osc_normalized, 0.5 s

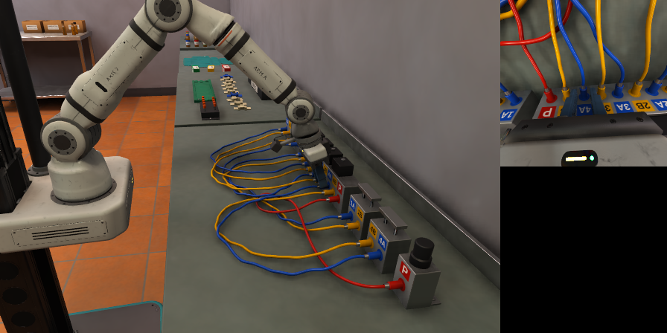R 693 -117 905, 33 -2 -94, 6 100 0, 24. Base. Camera 303 -938 1377, 20 88 -44, 98 -22 1

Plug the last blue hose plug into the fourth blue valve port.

[-0.390, 0.027, 0.495, 0.000, 0.000, 0.000, -0.13, 0.000, 0.000, 0.000]
